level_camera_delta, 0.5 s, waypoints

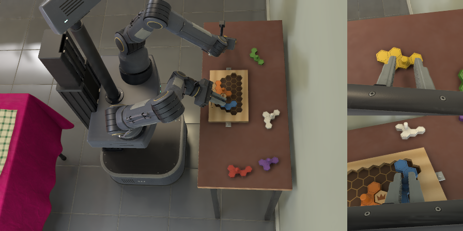R 10 1562 808, 81 55 -19, -22 -1 -98, 11. L 47 1572 1138, 22 72 66, 95 0 -31, 30. Base. Camera 2386, -12 89 43, 99 13 0

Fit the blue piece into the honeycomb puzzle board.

R499513500500500500490 L500500500500501499500 B500500500
